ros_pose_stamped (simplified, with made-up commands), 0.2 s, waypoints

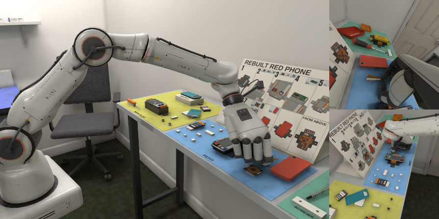R 592 -488 -1, 15 -14 -98, -59 -81 3, 3, tips 24 49 154, 26 84 156, 9 62 105, -14 57 93, -31 56 84. Camera -74 -772 433, 64 68 -35, 72 -69 -2
pose: {position: {x: 0.5920, y: -0.4881, z: -0.0011}, orientation: {x: 0.947, y: -0.306, z: 0.093, w: 0.043}}
gripper: {position: 0.0030}
thumb: {thumb_x: 0.0242, thumb_y: 0.0488, thumb_z: 0.1544}
index: {index_x: 0.0257, index_y: 0.0842, index_z: 0.1564}
middle: {middle_x: 0.0093, middle_y: 0.0619, middle_z: 0.1049}
ring: {ring_x: -0.0144, ring_y: 0.0568, ring_z: 0.0934}
little: {little_x: -0.0306, little_y: 0.0556, little_z: 0.0843}

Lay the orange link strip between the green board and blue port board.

pose: {position: {x: 0.5884, y: -0.4833, z: -0.0013}, orientation: {x: 0.947, y: -0.304, z: 0.091, w: 0.043}}
gripper: {position: 0.0033}
thumb: {thumb_x: 0.0243, thumb_y: 0.0483, thumb_z: 0.1543}
index: {index_x: 0.0256, index_y: 0.0850, index_z: 0.1567}
middle: {middle_x: 0.0092, middle_y: 0.0619, middle_z: 0.1050}
ring: {ring_x: -0.0137, ring_y: 0.0570, ring_z: 0.0926}
little: {little_x: -0.0302, little_y: 0.0557, little_z: 0.0844}
